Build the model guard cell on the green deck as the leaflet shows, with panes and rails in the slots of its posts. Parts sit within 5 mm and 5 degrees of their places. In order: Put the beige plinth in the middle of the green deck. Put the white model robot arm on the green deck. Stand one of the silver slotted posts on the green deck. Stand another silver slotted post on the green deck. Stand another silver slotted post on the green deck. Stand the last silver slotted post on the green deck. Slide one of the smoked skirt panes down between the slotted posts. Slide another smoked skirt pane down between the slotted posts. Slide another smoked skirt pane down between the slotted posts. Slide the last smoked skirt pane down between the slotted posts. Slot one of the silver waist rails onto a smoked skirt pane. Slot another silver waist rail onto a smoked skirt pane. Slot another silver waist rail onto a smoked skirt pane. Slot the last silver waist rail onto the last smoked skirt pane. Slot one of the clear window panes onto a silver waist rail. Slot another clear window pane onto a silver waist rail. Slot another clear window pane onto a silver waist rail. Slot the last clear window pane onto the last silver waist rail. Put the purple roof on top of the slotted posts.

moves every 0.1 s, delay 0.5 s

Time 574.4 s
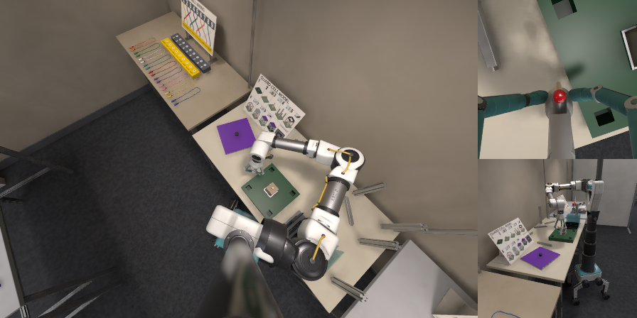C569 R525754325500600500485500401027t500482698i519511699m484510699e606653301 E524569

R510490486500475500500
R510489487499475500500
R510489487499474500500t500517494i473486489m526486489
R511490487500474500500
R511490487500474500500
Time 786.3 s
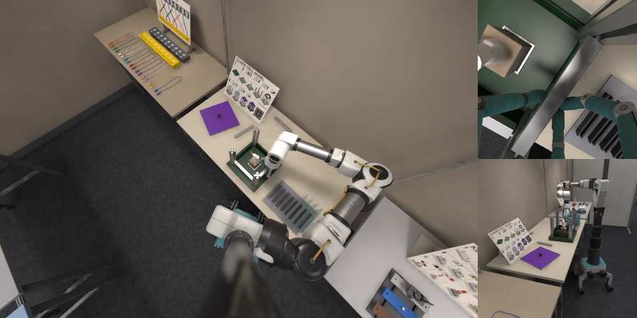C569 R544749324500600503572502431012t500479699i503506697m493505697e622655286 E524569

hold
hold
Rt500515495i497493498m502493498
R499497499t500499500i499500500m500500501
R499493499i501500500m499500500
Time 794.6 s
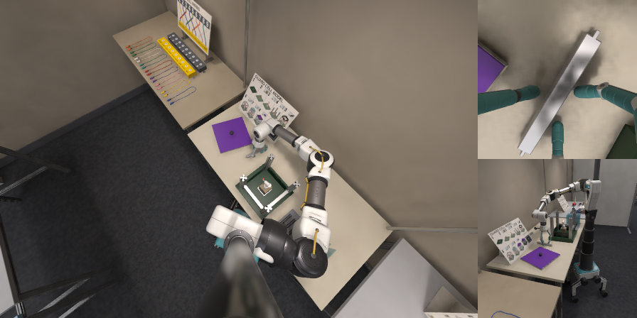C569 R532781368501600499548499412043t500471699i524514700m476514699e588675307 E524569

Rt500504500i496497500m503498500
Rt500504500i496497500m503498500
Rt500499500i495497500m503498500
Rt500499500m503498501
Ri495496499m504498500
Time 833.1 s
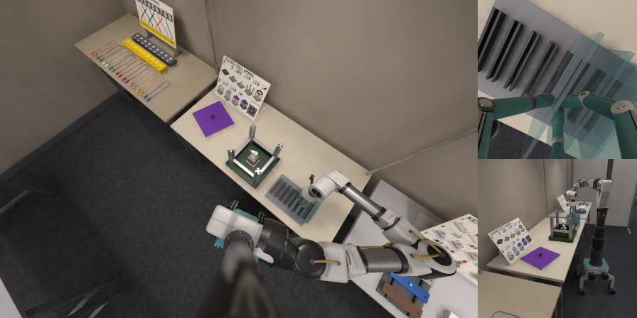C569 R589751283500600500575500434001t500490699i505503698m496503699e646653221 E524569

R499439500
R497432500
R496428502e499480493
R491429506e499477505
R486430512e499475517
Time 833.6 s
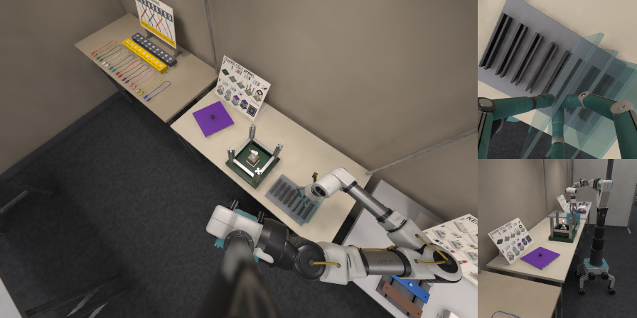C569 R589739283500600500575500434001t500490699i505503698m496503699e646650218 E524569

R478435519e498473532
R470440527e495468545
R463448534
R457457540
R453465543
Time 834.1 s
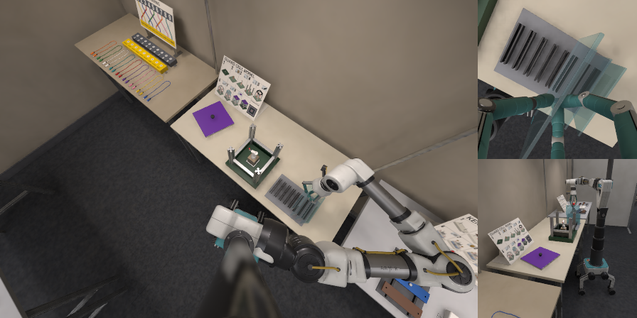C569 R587712285500600501575500434001t500490699i505503698m496503699e645642220 E524569

R450472546
R448476547e472474564
R448479548e468476561
R448480548e465478557
R448481548e463481554
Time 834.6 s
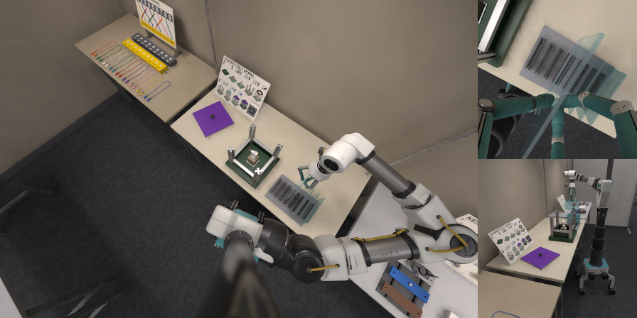C569 R572691300501600500575499434001t500490699i505503698m496503699e641628243 E524569

R448481547e461484551
R448481547e458485548
R448481547e456487545
R448481548e453488543
R448481548501499501500e451490540
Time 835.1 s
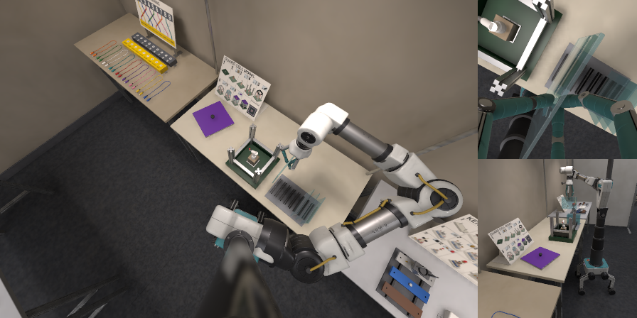C569 R552683319501600499575499434001t500490699i505503698m496503699e627618269 E524569

R448481548e449491537
R448483548
R448485548501500500500
R448493548
R449504547
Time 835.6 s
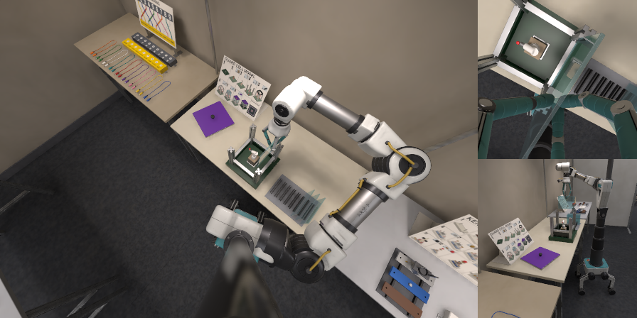C569 R533676338500600499576499435001t500490699i505503698m496503699e608612289 E524569

R455518541
R466532530
R479537518
R489535508
R495524503
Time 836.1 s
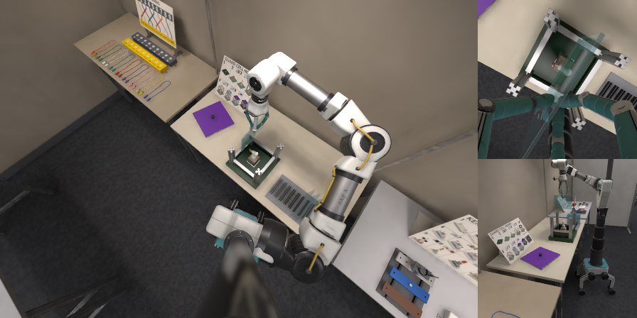C569 R515672356500600499576499435001t500490699i505503698m496503699e585610303 E524569

R498514500
hold
hold
hold
hold
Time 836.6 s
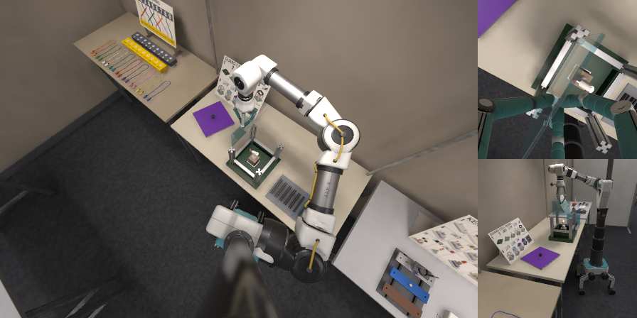C569 R507686364500600500576500435001t500490699i505503698m496503699e576617308 E524569

R499502498
R499504498
R499505498
R498504498
R498505499
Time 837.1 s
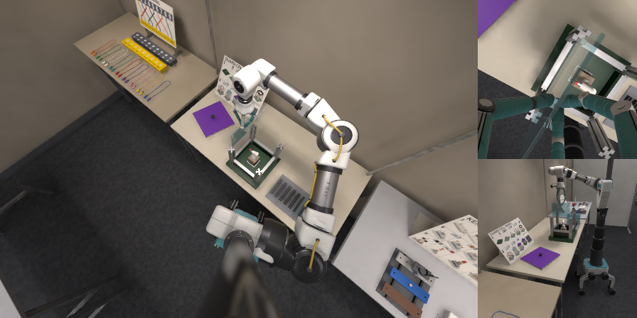C569 R507687364500600500576500435001t500490699i505503698m496503699e577618309 E524569

R498506499
R498507499
R498507499
hold
hold
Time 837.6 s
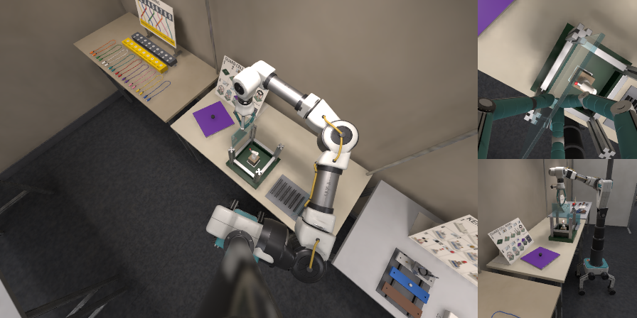C569 R507689364500600500576500435001t500490699i505503698m496503699e577619309 E524569

hold
hold
R498509499
R498520499
R498536499501500499500
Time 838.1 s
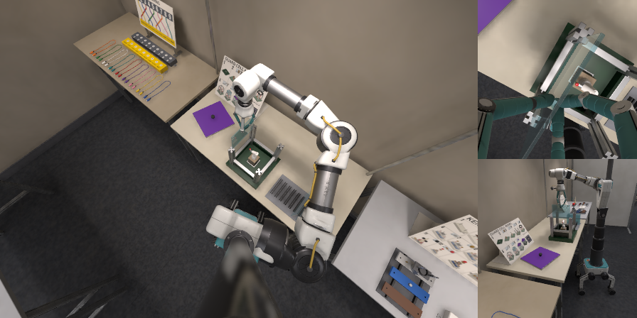C569 R507691364500600500576500435001t500490699i505503698m496503699e577620309 E524569

R499547500
R499555500e502525506
R498557499e502527506
R498552499e500526506
R498543499e500523505
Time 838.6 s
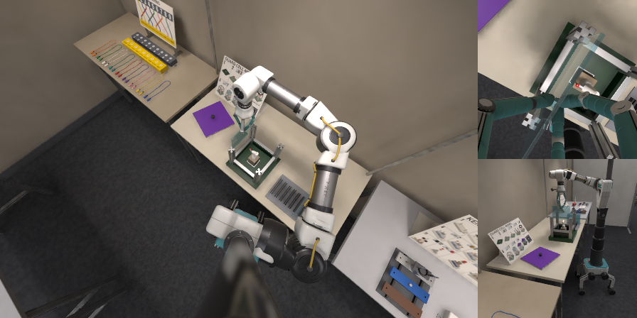C569 R507699364500600500576500435001t500490699i505503698m496503699e578623310 E524569

R499532499e501518503
R499523499e501514502
Re501509501
hold
hold
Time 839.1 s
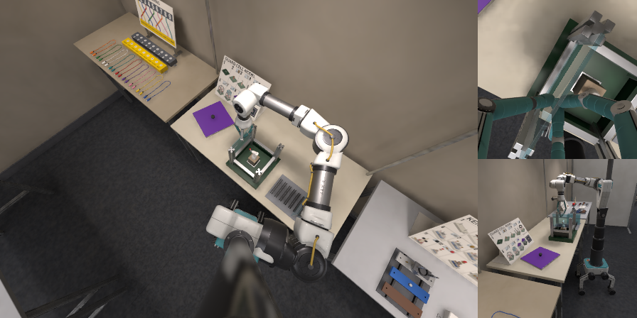C569 R507720364501600501576500435001t500490699i505503698m496503699e578633312 E524569

R498500499
hold
hold
Rt500506498i492495497m508495497
R499498499t500499500i499500500m500500501
R499495499i501500500m499500500
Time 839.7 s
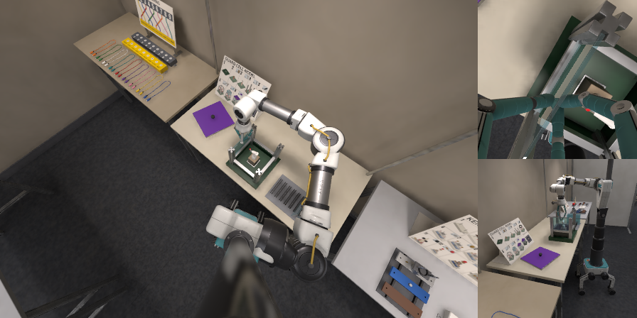C569 R507724364501600501576500435001t500490698i505503698m496503699e578636313 E524569

R499491499t500499500i501501500m499501500
R498484499t500499499i502501499m498501499
R498478500t500498500i502501500
R498477500t500491500i509505500m489506500
R499480499t500491501i509505501
R499486499t500495501i508504501m491504501
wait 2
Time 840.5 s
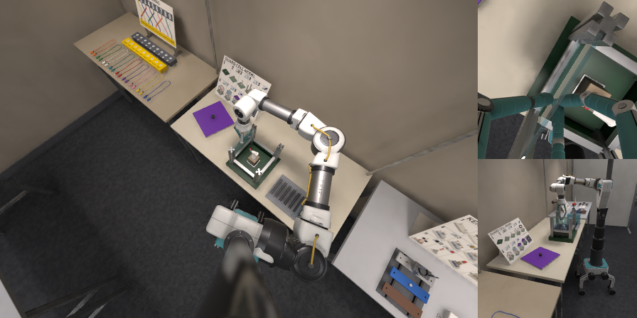C569 R507720364501600501576500435007t500487698i507505698m494505699e578634313 E524569

hold
hold
R502491496t500495500i505503500m495503500
R507484491t500491500i509505500m491505500
R520482479
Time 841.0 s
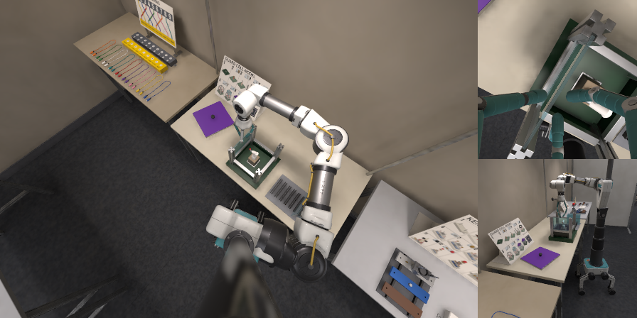C569 R507715364501600501576500435027t500479700i517510700m483510700e579631312 E524569

R532487468
R542496458e551489475
R547505453t500499500
R549512450499500500500
R549516450
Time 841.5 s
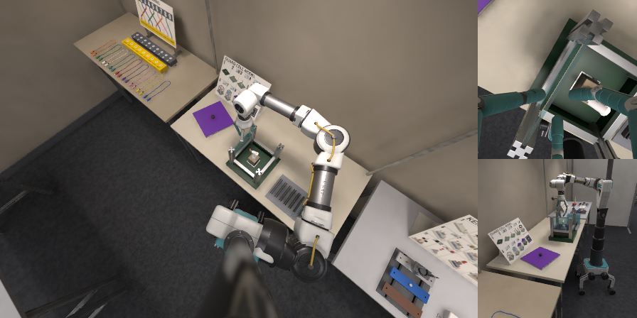C569 R509711361501600501576500435044t500471700i524514700m475514700e582629310 E524569

R549518450
R548519451
R548519451
R548519451e548508454
R548519450
